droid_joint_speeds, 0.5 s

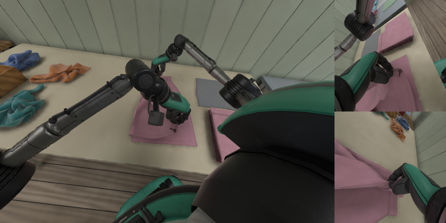R joints 56 50 -33 70 82 -71 -42, 611 -356 63, 0 0 -100, 72 69 0, 0, tips 9 49 120, 18 57 125, 3 61 127, -13 53 122, -27 54 110. L joints 72 -2 -73 100 76 -75 -18, 278 -220 120, 0 0 -100, 37 93 0, 0, tips 15 -48 120, 18 -61 125, 5 -58 124, -12 -54 122, -27 -56 109. Torso joints 219. Base. Head -35 45. Camera 131 -47 461, 46 -41 -79, -57 -82 9

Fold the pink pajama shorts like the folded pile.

[-0.05, 0.02, 0.02, -0.03, 0.04, 0.02, -0.09, 1.00, 0.000, 0.000, 0.000, 0.000, 0.000, 0.000, 0.000, 0.000, 0.000, 0.000, 0.000, 0.000, 0.000, 0.000, 0.000, 0.23, -0.15, -0.47, -0.18, 0.09, 0.49, 0.14, 1.00, 0.000, 0.000, 0.000, 0.000, 0.000, 0.000, 0.000, 0.000, 0.000, 0.000, 0.000, 0.000, 0.000, 0.000, 0.000, 0.000, 0.000, 0.000, 0.000, 0.00, 0.00]
